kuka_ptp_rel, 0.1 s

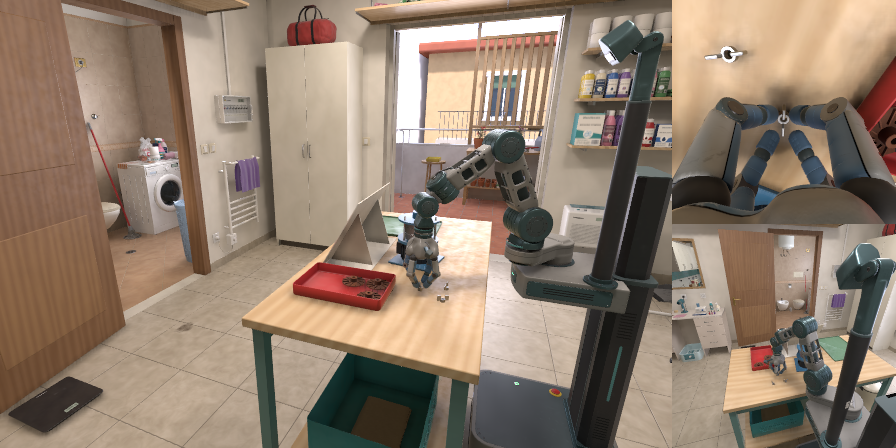R joints -53 27 17 118 0 45 50, 464 279 35, 0 0 -100, 91 -41 0, 25, tips 0 -22 158, 22 0 157, 0 22 157, -21 0 157. Torso joints 581. Base. Camera 291 1434 585, 36 -88 -29, -93 -38 -1

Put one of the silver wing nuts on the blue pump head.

PTP_REL {A1 0.06, A2 -0.02, A3 0.74, A4 0.28, A5 -0.01, A6 -1.03, A7 -0.03}
GRIP(26.4)
